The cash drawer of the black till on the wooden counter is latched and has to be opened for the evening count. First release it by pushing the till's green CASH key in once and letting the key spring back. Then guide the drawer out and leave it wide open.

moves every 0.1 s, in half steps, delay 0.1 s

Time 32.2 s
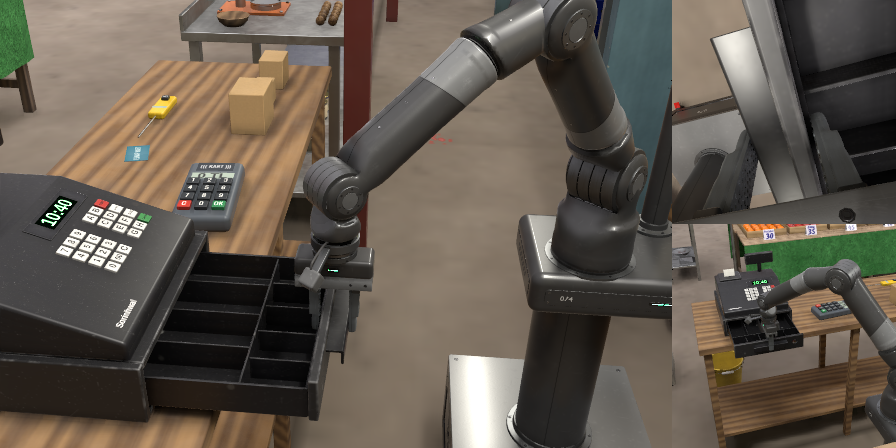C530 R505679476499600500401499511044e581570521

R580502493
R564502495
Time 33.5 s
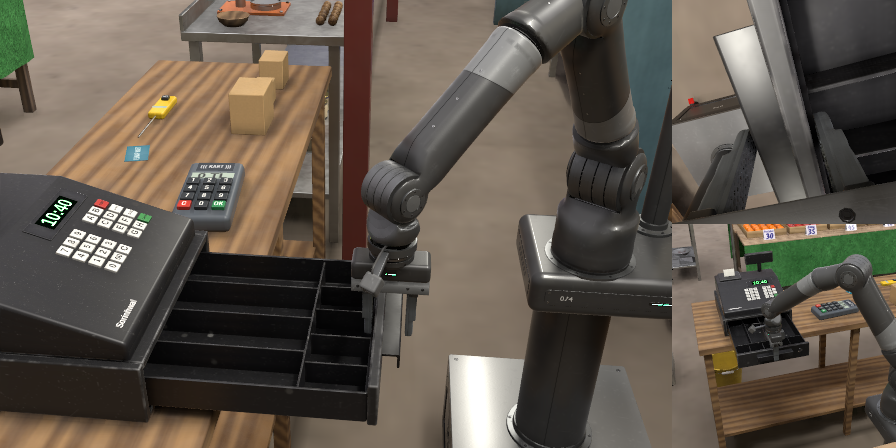C530 R520679474500600500401500510058e590565524

hold
hold
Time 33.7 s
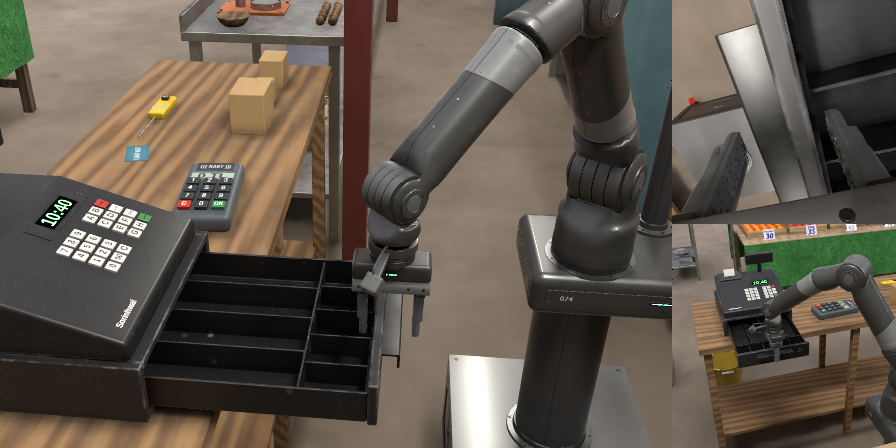C530 R520679474500600500401500510068e590565524

hold
R500488500
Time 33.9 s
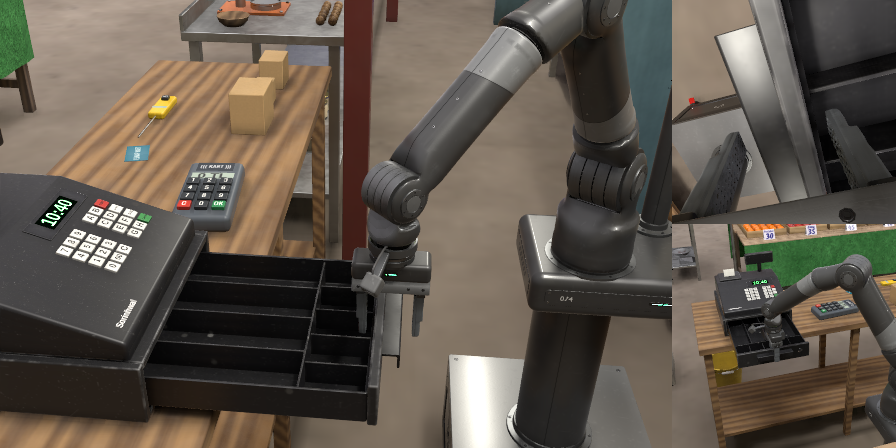C530 R520679474500600500401500510068e589565524

R500466500
R498436499
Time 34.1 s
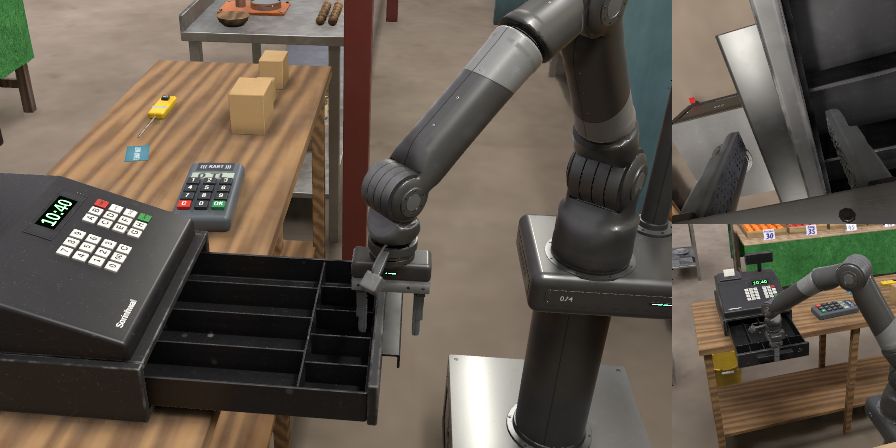C530 R520676474500600500401500511068e590564524

R498410499
R498396499
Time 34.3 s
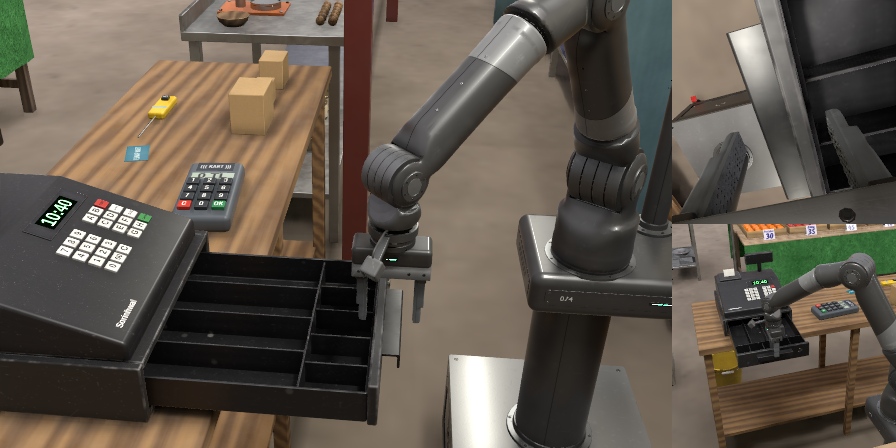C530 R520668474500600500401500511068e593562527

R499394502
R497410501
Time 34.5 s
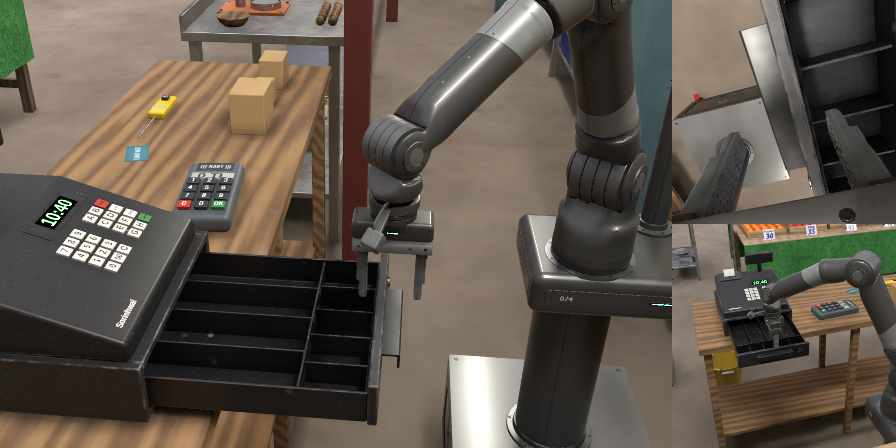C530 R520657474500600500401500510068e595560530

R498434499
R500460500
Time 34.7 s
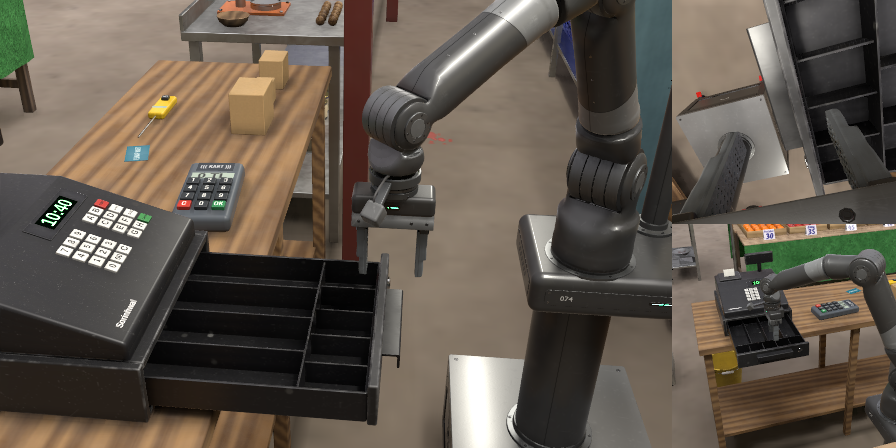C530 R520649474500600500401500511068e597559532

hold
hold
